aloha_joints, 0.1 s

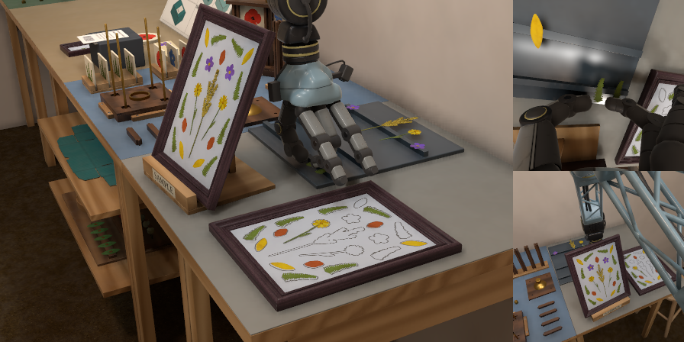R joints -18 52 -18 103 16 27 72, 719 21 23, 2 -12 -99, 19 -97 12, 20, tips 0 -23 158, 30 124 157, 0 21 160, -30 124 157. Torso joints 618. Camera 252 -1013 560, 30 85 -44, 93 -36 -4
[-0.323, 0.913, -0.316, 1.798, 0.279, 0.470, 1.253, 0.13, 0.000, -0.023, 0.158, 0.030, 0.124, 0.157, 0.000, 0.021, 0.160, -0.030, 0.124, 0.157, 0.618]

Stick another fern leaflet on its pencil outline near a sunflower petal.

[-0.321, 0.921, -0.313, 1.797, 0.282, 0.463, 1.252, 0.13, 0.000, -0.023, 0.157, 0.030, 0.125, 0.157, 0.000, 0.020, 0.161, -0.030, 0.124, 0.157, 0.618]
